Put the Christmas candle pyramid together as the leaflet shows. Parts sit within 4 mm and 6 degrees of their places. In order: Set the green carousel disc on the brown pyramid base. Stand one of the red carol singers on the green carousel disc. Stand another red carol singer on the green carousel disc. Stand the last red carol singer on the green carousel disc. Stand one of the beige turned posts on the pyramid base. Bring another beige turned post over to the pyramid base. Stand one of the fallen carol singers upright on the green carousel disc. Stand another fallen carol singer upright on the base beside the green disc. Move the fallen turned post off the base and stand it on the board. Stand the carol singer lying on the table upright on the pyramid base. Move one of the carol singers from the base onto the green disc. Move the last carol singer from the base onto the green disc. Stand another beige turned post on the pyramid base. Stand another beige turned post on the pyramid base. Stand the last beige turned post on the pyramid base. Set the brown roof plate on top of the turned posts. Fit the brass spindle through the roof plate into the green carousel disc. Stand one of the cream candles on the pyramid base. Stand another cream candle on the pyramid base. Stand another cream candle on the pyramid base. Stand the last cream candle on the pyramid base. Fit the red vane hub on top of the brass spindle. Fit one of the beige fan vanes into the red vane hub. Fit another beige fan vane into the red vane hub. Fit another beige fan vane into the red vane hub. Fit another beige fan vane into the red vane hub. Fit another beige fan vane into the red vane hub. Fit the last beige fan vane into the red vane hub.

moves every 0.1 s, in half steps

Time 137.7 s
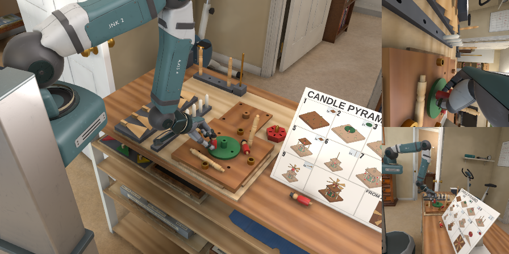C539 R517697468565573480526503597008t515532624i515564625m506545562e490567457

R500504500
R500506500
R500506500
R501504499
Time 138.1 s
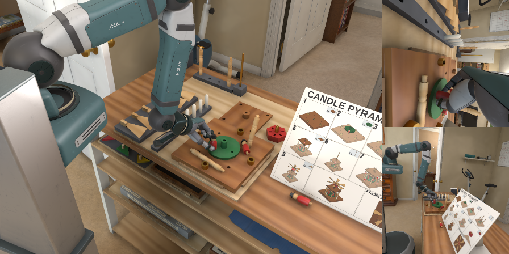C539 R517698468565573480526503597008t515532624i515564625m506545562e490568457

R501502496
R501500496500502500500
R501500496
hold
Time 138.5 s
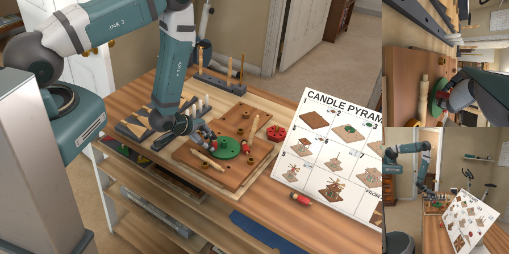C539 R517698467565573480526503596008t515532624i515564625m506545562e490569456

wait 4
Rt501504499i501495499
Rt499500500i500499500
Rt500498500i500502500
Rt500496500i500504500
